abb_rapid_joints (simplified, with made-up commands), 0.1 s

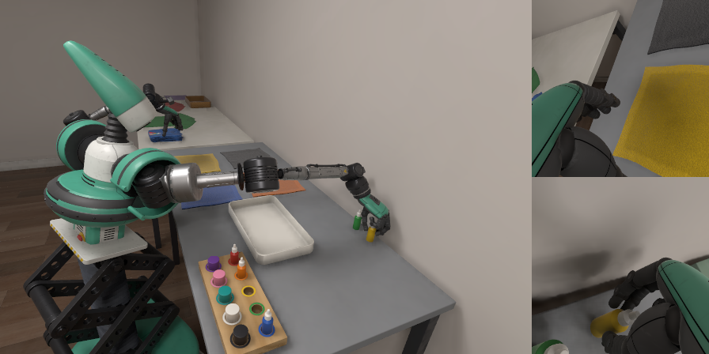R joints -59 129 46 39 86 -64 69, 612 -665 867, -1 -1 -100, 23 -97 0, 24, tips 15 27 125, 24 67 125, 6 65 125, -10 40 66, -21 39 60. L joints 98 79 -56 121 73 -92 52, 499 325 1013, 1 -1 -100, -97 -26 0, 96, tips 15 12 123, 21 -106 124, 4 -106 125, -13 -107 122, -28 -104 102. Torso joints 155. Base. Camera -289 -908 1446, 70 57 -43, 64 -76 5
T_ROB_R: MoveAbsJ [-58.7,129.2,45.6,38.6,86.0,-63.7,68.6], v10, fine, tool0;
T_ROB_R: g_MoveTo 24.1;
T_ROB_R: Set_thumb [14.9,26.9,124.7];
T_ROB_R: Set_index [23.8,66.5,125.2];
T_ROB_R: Set_middle [6.1,65.5,125.4];
T_ROB_R: Set_ring [-10.0,40.1,65.7];
T_ROB_R: Set_little [-21.3,38.8,59.9];
T_ROB_L: MoveAbsJ [97.5,79.0,-56.4,121.1,72.5,-92.0,52.4], v10, fine, tool0;
T_ROB_L: g_MoveTo 96.0;
T_ROB_L: Set_thumb [15.1,12.0,123.1];
T_ROB_L: Set_index [21.1,-105.7,124.2];
T_ROB_L: Set_middle [4.0,-106.2,125.3];
T_ROB_L: Set_ring [-12.5,-106.9,121.6];
T_ROB_L: Set_little [-28.1,-104.4,102.2];
Set_torso [154.9];
Set_base [0.0,0.0,0.0];

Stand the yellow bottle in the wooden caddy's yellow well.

T_ROB_R: MoveAbsJ [-58.7,129.2,45.6,38.5,86.0,-63.7,68.6], v10, fine, tool0;
T_ROB_R: g_MoveTo 15.2;
T_ROB_R: Set_thumb [14.9,31.9,124.7];
T_ROB_R: Set_index [23.8,61.5,125.2];
T_ROB_R: Set_middle [6.1,60.5,125.4];
T_ROB_R: Set_ring [-10.0,39.6,64.9];
T_ROB_R: Set_little [-21.0,38.7,59.9];
